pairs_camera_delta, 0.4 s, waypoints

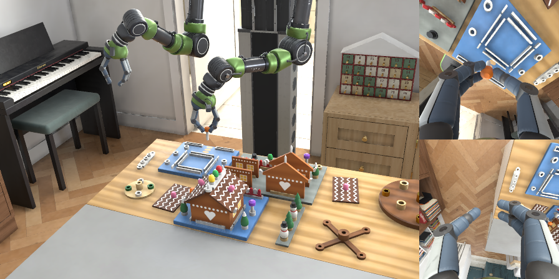R -357 -223 1778, -9 93 35, 98 14 -13, 29, tips 0 -24 145, 12 23 146, -12 23 146. L -13 -43 1767, 8 88 48, -99 14 -10, 12, tips 0 14 145, 12 -14 146, -12 -17 147. Base. Camera 951, -7 -88 -48

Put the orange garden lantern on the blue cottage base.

R: position x=+0 y=+0 z=+0 grip=+1 thumb thumb_x=+0 thumb_y=+0 thumb_z=+0 index index_x=+0 index_y=+0 index_z=+0 middle middle_x=+0 middle_y=+0 middle_z=+0 | L: position x=-103 y=+21 z=+45 rotation rx=+0.5 ry=+1.8 rz=+1.6 grip=-12 thumb thumb_x=+0 thumb_y=-10 thumb_z=-4 index index_x=+0 index_y=+7 index_z=-2 middle middle_x=+0 middle_y=+10 middle_z=-3 | base forward=+0 left=+0 turn_left=+0.0
